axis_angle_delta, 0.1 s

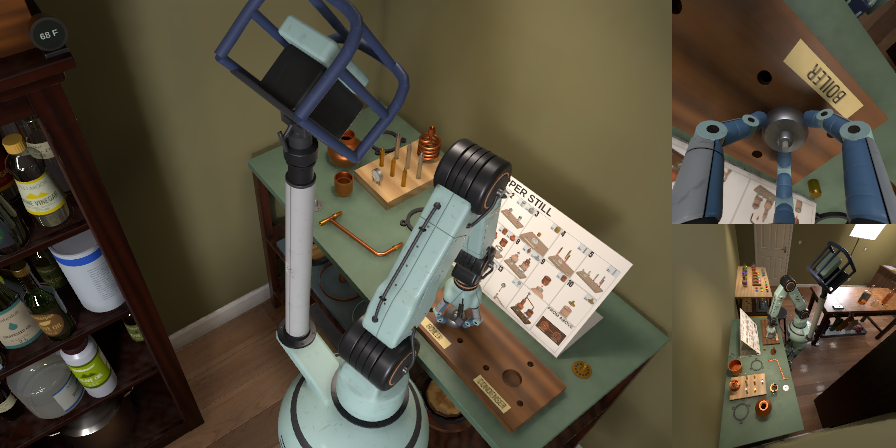R 313 70 900, 0 0 -100, -18 98 0, 47, tips 0 -30 146, 28 16 146, -28 17 146. Base. Camera -391 -402 2157, 38 54 -75, 82 -57 0

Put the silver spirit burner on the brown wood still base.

position: 0.0 0.0 0.0; gripper: 3.4; thumb: 0.0 0.1 0.0; index: -0.1 0.0 0.0; middle: 0.1 0.0 0.0
base: 0.0 0.0 0.0
